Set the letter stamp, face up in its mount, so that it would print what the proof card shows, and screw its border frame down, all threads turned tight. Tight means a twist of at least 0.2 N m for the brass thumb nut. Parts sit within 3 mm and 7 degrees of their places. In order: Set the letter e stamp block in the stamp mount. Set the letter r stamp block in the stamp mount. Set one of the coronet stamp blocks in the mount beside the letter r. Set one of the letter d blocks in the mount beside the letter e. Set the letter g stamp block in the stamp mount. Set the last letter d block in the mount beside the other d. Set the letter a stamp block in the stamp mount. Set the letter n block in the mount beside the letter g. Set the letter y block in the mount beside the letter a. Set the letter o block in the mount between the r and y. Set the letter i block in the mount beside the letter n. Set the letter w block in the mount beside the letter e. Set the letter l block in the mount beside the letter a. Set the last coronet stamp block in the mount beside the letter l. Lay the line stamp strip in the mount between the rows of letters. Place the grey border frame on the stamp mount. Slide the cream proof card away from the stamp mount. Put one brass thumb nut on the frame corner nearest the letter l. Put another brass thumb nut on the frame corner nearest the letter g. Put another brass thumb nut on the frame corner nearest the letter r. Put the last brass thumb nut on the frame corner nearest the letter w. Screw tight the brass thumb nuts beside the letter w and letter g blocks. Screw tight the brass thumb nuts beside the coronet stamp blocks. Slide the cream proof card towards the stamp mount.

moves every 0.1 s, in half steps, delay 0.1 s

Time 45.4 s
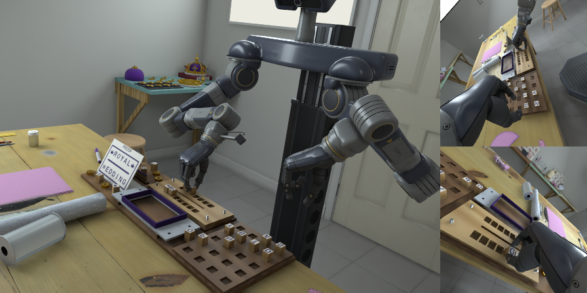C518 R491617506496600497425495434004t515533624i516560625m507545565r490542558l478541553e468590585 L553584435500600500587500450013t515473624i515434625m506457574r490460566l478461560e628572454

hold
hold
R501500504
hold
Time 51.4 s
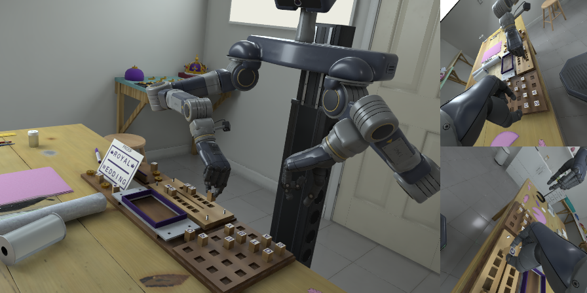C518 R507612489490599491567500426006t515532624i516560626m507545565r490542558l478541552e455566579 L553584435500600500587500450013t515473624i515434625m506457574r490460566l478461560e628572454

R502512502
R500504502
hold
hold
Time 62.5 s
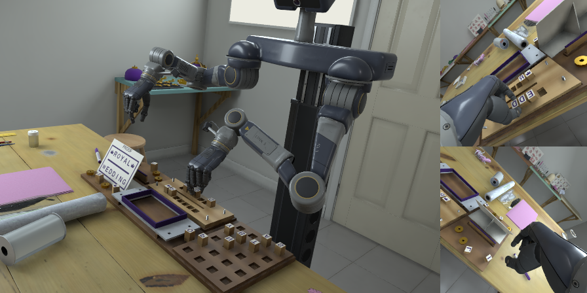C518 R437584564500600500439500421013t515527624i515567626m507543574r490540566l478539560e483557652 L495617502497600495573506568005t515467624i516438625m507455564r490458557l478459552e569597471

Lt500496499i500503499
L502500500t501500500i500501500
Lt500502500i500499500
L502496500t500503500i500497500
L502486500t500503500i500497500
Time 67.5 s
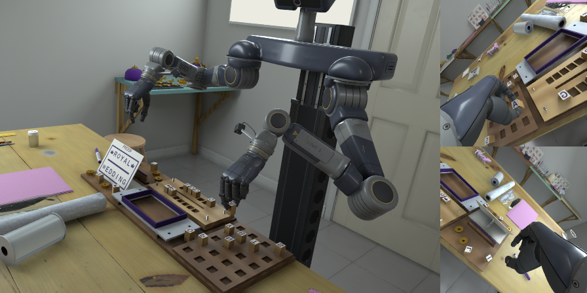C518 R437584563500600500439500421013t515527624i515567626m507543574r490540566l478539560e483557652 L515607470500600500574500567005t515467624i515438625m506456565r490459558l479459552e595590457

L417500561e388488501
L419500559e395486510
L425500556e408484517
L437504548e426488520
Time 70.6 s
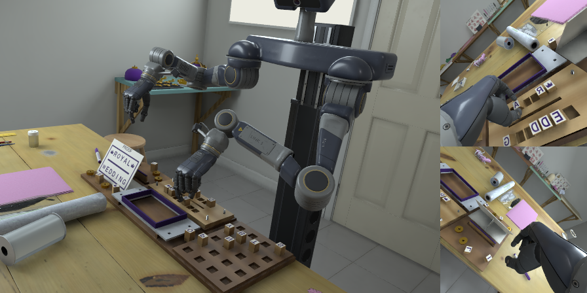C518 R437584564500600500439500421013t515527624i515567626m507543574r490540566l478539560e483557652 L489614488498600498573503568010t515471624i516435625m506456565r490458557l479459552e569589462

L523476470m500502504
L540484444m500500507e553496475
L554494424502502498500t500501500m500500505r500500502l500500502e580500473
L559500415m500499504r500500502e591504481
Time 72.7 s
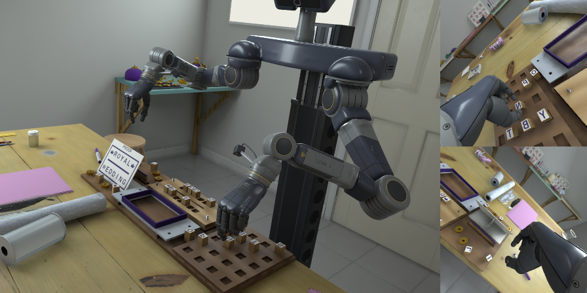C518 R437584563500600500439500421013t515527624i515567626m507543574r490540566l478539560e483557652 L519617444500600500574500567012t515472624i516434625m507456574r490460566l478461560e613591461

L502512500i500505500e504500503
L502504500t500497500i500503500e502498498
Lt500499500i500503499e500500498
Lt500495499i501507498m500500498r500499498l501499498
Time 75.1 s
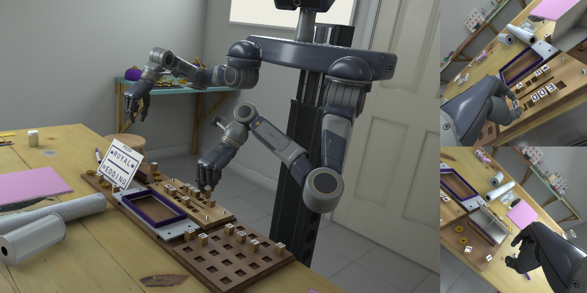C518 R437584563500600500439500421013t515527624i515567626m507543574r490540566l478539560e483557652 L503613493500600500574500567006t515468624i516440625m507456564r490459557l478459553e575590461

hold
hold
hold
L502502500500498500500
L502506498498496500500
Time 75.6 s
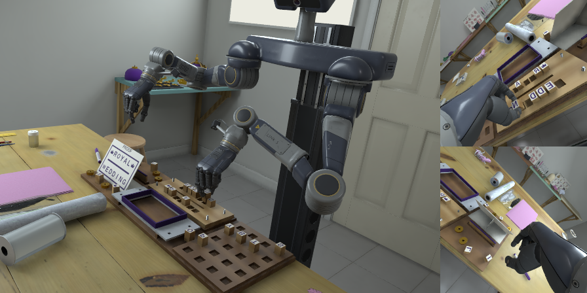C518 R437584564500600500439500421013t515527624i515567626m507543574r490540566l478539560e483557652 L503614493500600500574500568006t515468624i516440625m507456564r490459557l478459553e576591461

L502508498
L502508500
L502510500
L502510498
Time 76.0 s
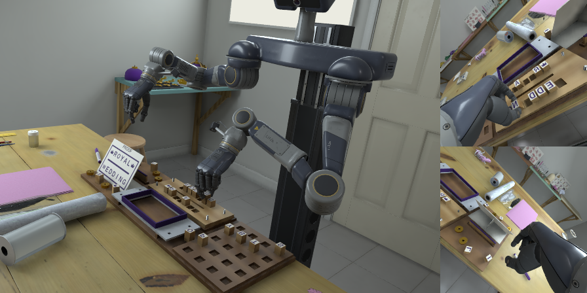C518 R437584564500600500439500421013t515527624i515567626m507543574r490540566l478539560e483557652 L503616493500600499573500568006t515468624i516440625m507456564r490459557l478459553e576591462

L502506498e503498496
L502502500e501496496
L502500500e500498498
hold
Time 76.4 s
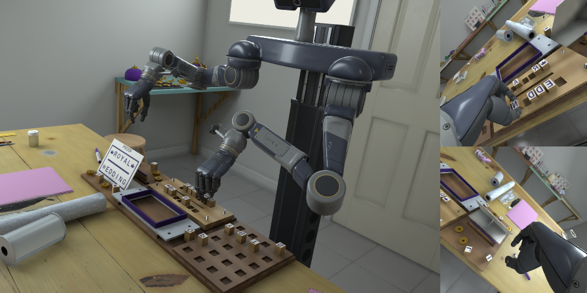C518 R437584563500600500439500421013t515527624i515567626m507543574r490540566l478539560e483557652 L503617493500600499573500568006t515468624i516440625m507456564r490459557l478459553e577591461

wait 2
L502500500t501497499i501503499
Lt500501500i500501500
Lt500501500i500498500
L502496500t500502500i500497500
L502486500t500503500i500497500
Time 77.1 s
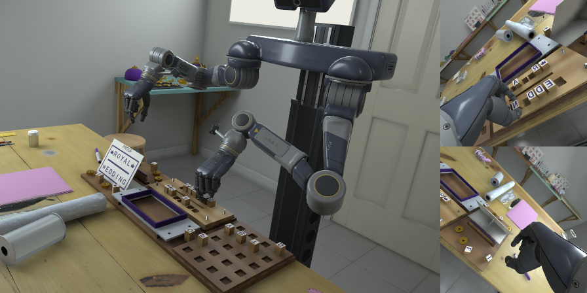C518 R437584564500600500439500421013t515527624i515567626m507543574r490540566l478539560e483557652 L503617493500600499573500568009t515470624i516438625m507456564r490459557l478459553e577591461

L505476497
L515472474t500501500i499497500m500501503r500500502l500500502
L527476448m500503504r500500504
L540486424m500501507r500501503l501503503e580492473
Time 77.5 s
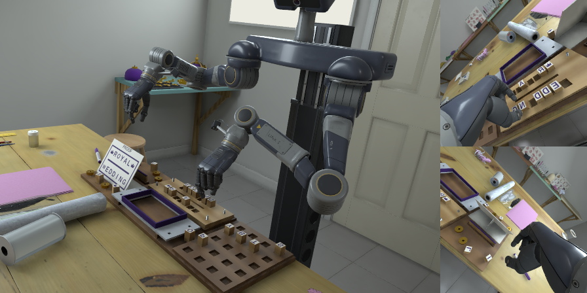C518 R437584564500600500439500421013t515527624i515567626m507543574r490540566l478539560e483557652 L505612488500600499573500568012t515472624i515434625m507457566r490459559l478459554e581590459

L548494409502502500500r500502504l501502503e601490477
L551498401r500502503l501501503e610490486
L549500405t500501500m499500502r500501503l500500502e604490496
L540502420m499500502l500500502e581492504
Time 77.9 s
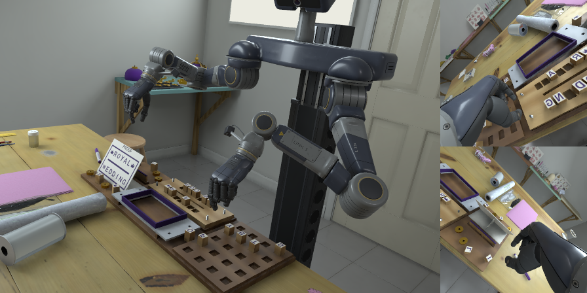C518 R437584563500600500439500421013t515527624i515567626m507543574r490540566l478539560e483557652 L517611465500600500574500568012t515472624i515433625m506457572r491461564l479461558e603588456

L531502440r500500502e558494506
L518504469m500499502r500499501e532496503
L506506491r500499501l500500501
L502506500
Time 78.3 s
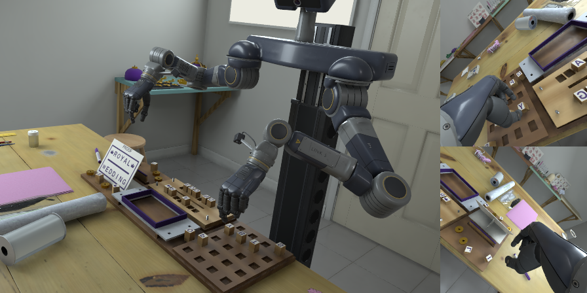C518 R437584563500600500439500421013t515527624i515567626m507543574r490540566l478539560e483557652 L519612459500600500574500568013t515473624i515433625m506457574r491460565l479461559e611587457

hold
hold
L502498500500502502500
hold
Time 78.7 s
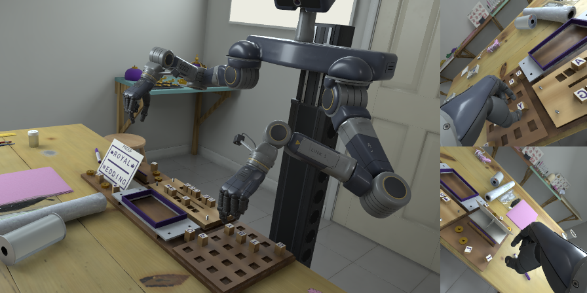C518 R437584563500600500439500421013t515527624i515567626m507543574r490540566l478539560e483557652 L519613459500600500574500567013t515473624i515433625m506457574r491460566l479461559e612587457

L502498502500500500500
hold
hold
L500508500
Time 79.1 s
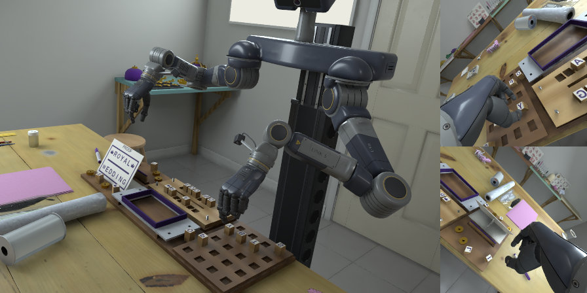C518 R437584563500600500439500421013t515527624i515567626m507543574r490540566l478539560e483557652 L519613459500600500574500567013t515473624i515433625m506457574r491460566l479461559e611587457

L502518500
L502524500
L502524500t500497500i500504500
L502518500t500496500i500505500
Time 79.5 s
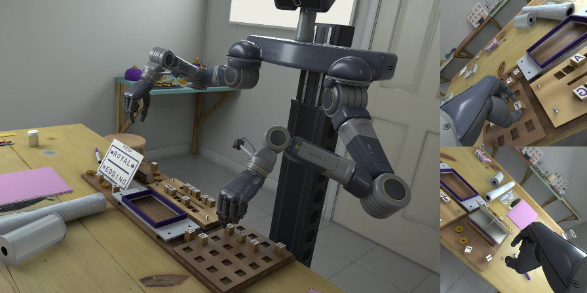C518 R437584563500600500439500421013t515527624i515567626m507543574r490540566l478539560e483557652 L519617459500600500574500567012t515473624i515434625m506457574r491460566l479461559e613589459

L502512500i500505500
L502506500t500497500i501504500
Lt500497500
Lt500499500i500503499
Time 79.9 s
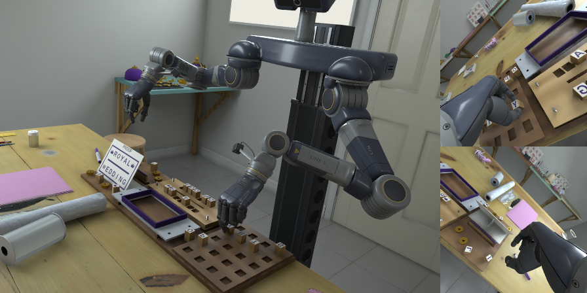C518 R437584563500600500439500421013t515527624i515567626m507543574r490540566l478539560e483557652 L519619459500600500574500567007t515469624i516438626m506457574r491460566l479461559e613590460

L502498502t501495499i501507498m500500498r499500499l500499499
L502486502m500500497r500500497l501500497
L500472500t500493498i501508498m500500497
L497458504t500492498i501507498m500500497r500500497l501499497
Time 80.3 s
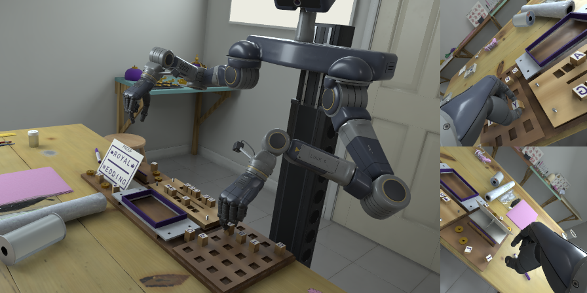C518 R437584563500600500439500421013t515527624i515567626m507543574r490540566l478539560e483557652 L519616459500600500574500567006t515469624i516440625m506456571r490460563l479461557e612589459

L490450510m500500497r500500497l501500497e466478472
L468448531m500500497e435476466
L447454550t501493498m500500497r500500497l500500498e403478471
L433468560e390482481
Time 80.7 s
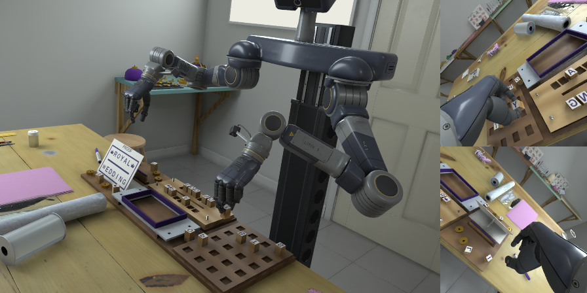C518 R437584563500600500439500421013t515527624i515567626m507543574r490540566l478539560e483557652 L512606465500600500574500567006t515469624i516440625m506456568r491460560l479461554e599584453

L428482565m500500497r499499498l500499499e388484493
L430492567e391486506
L431498569e398488517
L433500572m500499499r500499499l500499499e404488526
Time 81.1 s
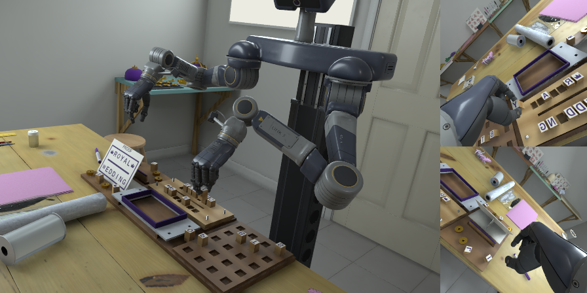C518 R437584563500600500439500421013t515527624i515567626m507543574r490540566l478539560e483557652 L496604480500600500574500567006t515469624i516440625m507456565r490459558l479460553e575581454

L437502570e414488530
L454512555
L472524536
L489532516
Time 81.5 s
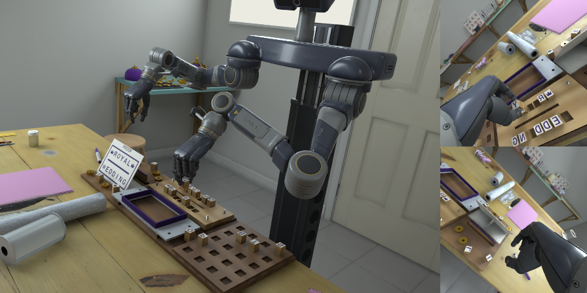C518 R437584564500600500439500421013t515527624i515567626m507543574r490540566l478539560e483557652 L485607492500600500574500567006t515469624i516440625m507455565r490459558l479459552e560580460

L499534504
L502528498
L502522498
L502512500
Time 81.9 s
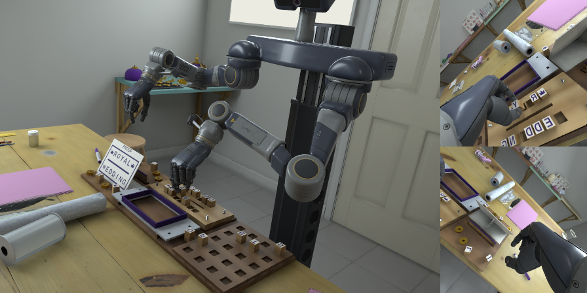C518 R437584563500600500439500421013t515527624i515567626m507543574r490540566l478539560e483557652 L485613492500600500574500567006t515469624i516440625m507455565r490459558l479459552e562583461

hold
hold
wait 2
L502502498498498500500
L502506498498494500500
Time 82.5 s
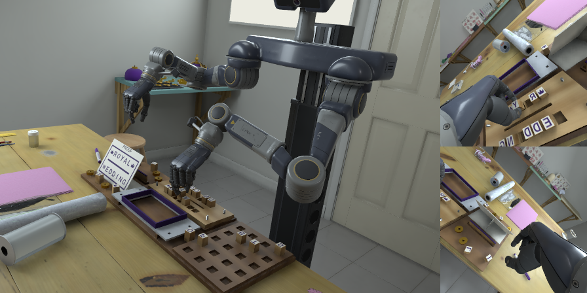C518 R437584564500600500439500421013t515527624i515567626m507543574r490540566l478539560e483557652 L485614492500600499573500568006t515469624i516440625m507455565r490459558l479459552e562583461

L502510498
L502510500
L502508498t502493498r500499499
L502508498e500496498
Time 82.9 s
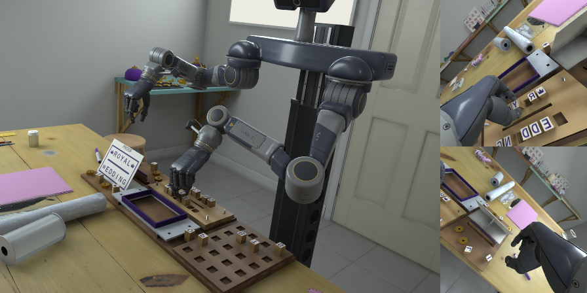C518 R437584564500600500439500421013t515527624i515567626m507543574r490540566l478539560e483557652 L485616492500600499572500569006t515469624i516440625m507455565r490458557l479459552e563584462

hold
L502502500
hold
hold
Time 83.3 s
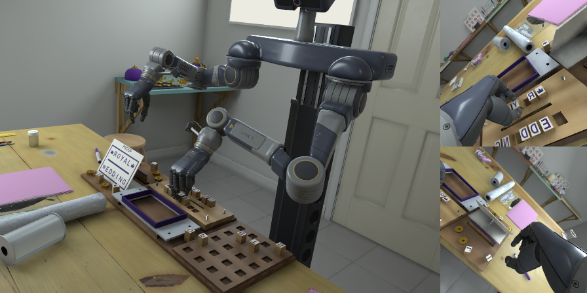C518 R437584564500600500439500421013t515527624i515567626m507543574r490540566l478539560e483557652 L485617492500600499572500569006t516469624i516440625m507455565r490458557l479459552e563584461

hold
Lt500496499i500503499
L502500500t500499500i500501500
Lt500502500i500499500
L502496498t500503500i500497500
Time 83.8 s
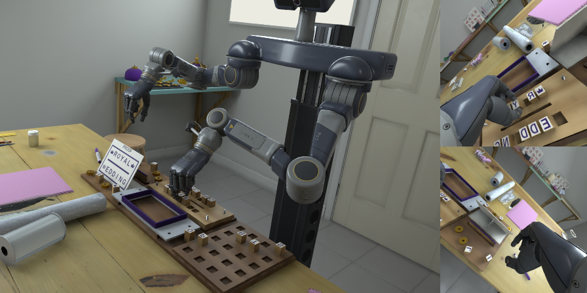C518 R437584564500600500439500421013t515527624i515567626m507543574r490540566l478539560e483557652 L485617492500600499572500569008t516470624i516439626m507455565r490458557l479459552e563584461

L502486498t500504500i500497500
L505476497
L507474481500498500500t500501500i500497500m500501503r500501502l500501502
L511476459i499497500m500501505r500503504
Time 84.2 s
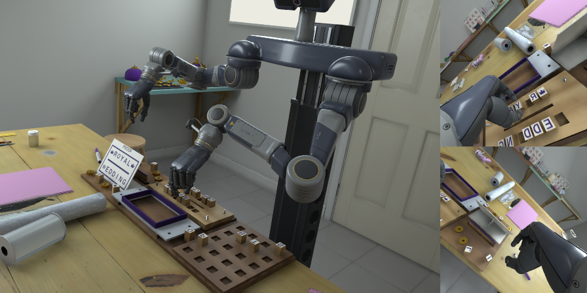C518 R437584564500600500439500421013t515527624i515567626m507543574r490540566l478539560e483557652 L485613490500600499572501570013t516473624i516436626m507455565r490458557l478459553e563583460

L518484432500496500500t499499500m500499504r500501506l500501505
L524492409m500499504e558496467
L527498399502496500500m500499503r500500502e566494469
L525500399502494500500r500500502l500500502e563496474
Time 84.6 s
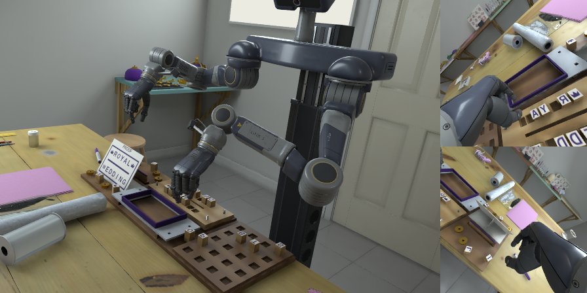C518 R437584563500600500439500421013t515527624i515567626m507543574r490540566l478539560e483557652 L489611472500600500570500571013t515472624i515433626m507455571r490459563l478460557e574582454

L525500399500494502500m499500502r500500502e558496482
L525498403500496502500r500500502e553496485
L521500424500496500500r500500502l501500501
L515504450m500501501
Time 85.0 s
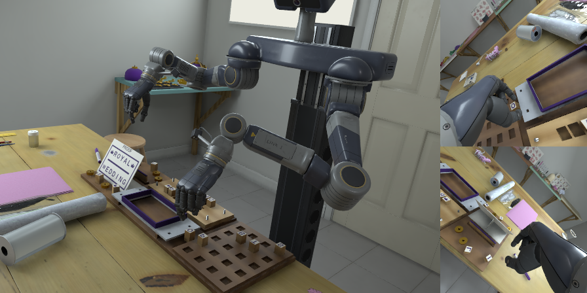C518 R437584563500600500439500421013t515527624i515567626m507543574r490540566l478539560e483557652 L494611452500600500567500574013t515472624i515433626m506455572r490460565l478460559e586581451

L508506477
L503506494m500501501l500501501
Lm500500501
Lm500500501
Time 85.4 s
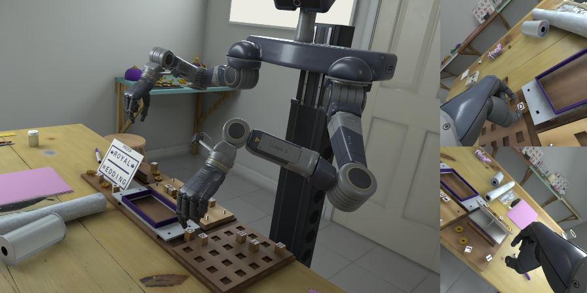C518 R437584563500600500439500421013t515527624i515567626m507543574r490540566l478539560e483557652 L495613449500600500567500574013t515472624i515433626m506456574r490460566l479461560e587582451

L502500500
hold
L502500500
L502508500
L502516500
L502522500
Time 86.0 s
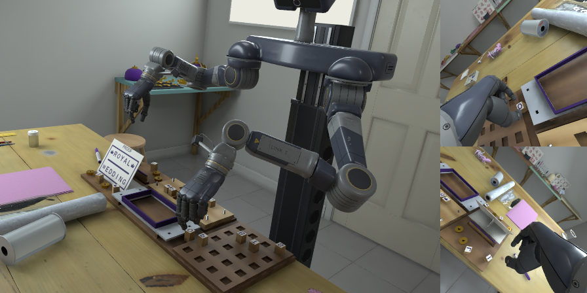C518 R437584563500600500439500421013t515527624i515567626m507543574r490540566l478539560e483557652 L495615449500600500567500574013t515472624i515433626m506456574r490460566l479461560e588583452

L502524500t500496500i500505500
L502520500i500506500
L502512500t500496500i501506500
L502506498t500501500i500503499
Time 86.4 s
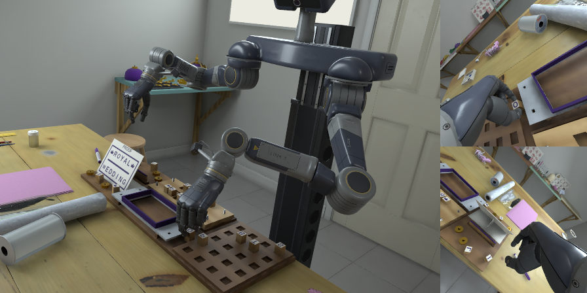C518 R437584563500600500439500421013t515527624i515567626m507543574r490540566l478539560e483557652 L495619449500600500567500574007t515469624i515438626m506456574r490460566l479461560e588585453

Lt501496499i501506498m500500499r500500499l500499499
Lt501493498i501507498m500500497r500500497l501500497
L504496501
L504484501m500500497r500500497l501500497e497490493
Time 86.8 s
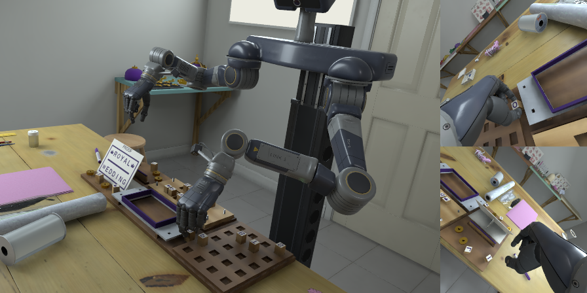C518 R437584563500600500439500421013t515527624i515567626m507543574r490540566l478539560e483557652 L495619449500600500567500574006t515469624i516440625m506456572r490460564l479461558e589585453

L502472500m500500497r500500497l501500497e494482489
L499460504m500500497r500500497
L498452512m500500497r500500497l500500498
L492452537500502500500
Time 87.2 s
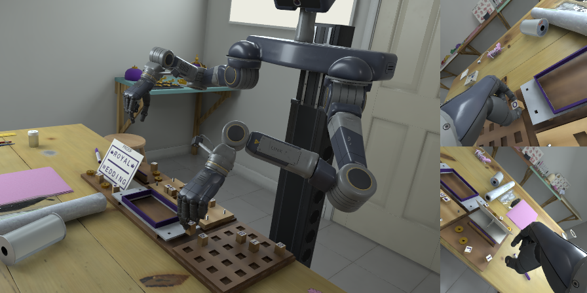C518 R437584563500600500439500421013t515527624i515567626m507543574r490540566l478539560e483557652 L494611450500600500567500574006t515469624i516440625m506456568r491460560l479461555e586581451

L483462566500504500500m500500497r500499498l500499498
L477476585500506500500e446490505
L476492593500506500500e441492510
L476498595500506500500m500500498r499499499l500499499e438496518
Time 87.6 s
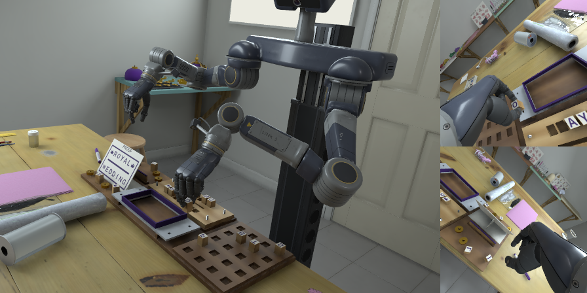C518 R437584564500600500439500421013t515527624i515567626m507543574r490540566l478539560e483557652 L490606467500600500570500572006t515469624i516440625m506456566r491459559l479460553e575579452

L476500595500506500500e435498525
L474500595502506500500e434498529
L474500593502506500500e435498534
L480504580500506500500e446498533
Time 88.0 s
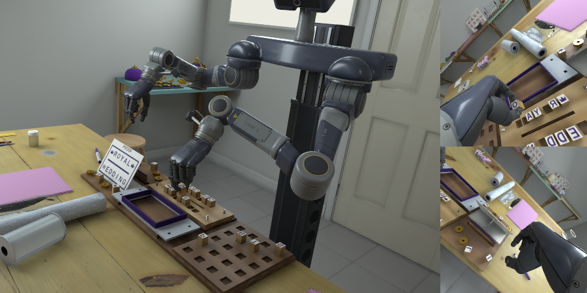C518 R437584564500600500439500421013t515527624i515567626m507543574r490540566l478539560e483557652 L483606488500600500573500569006t515469624i516440625m506456564r490459558l479459552e561578458

L485512562e461502528
L494522535e483508517
L500528512
L502526500
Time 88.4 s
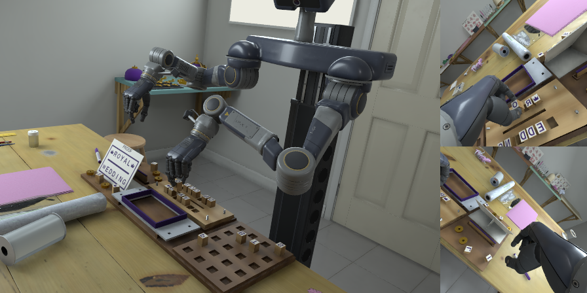C518 R437584564500600500439500421013t515527624i515567626m507543574r490540566l478539560e483557652 L481611497500600500574500567006t515469624i516440625m506456564r490459558l479459552e556580462

L502520498
L502510498
hold
hold
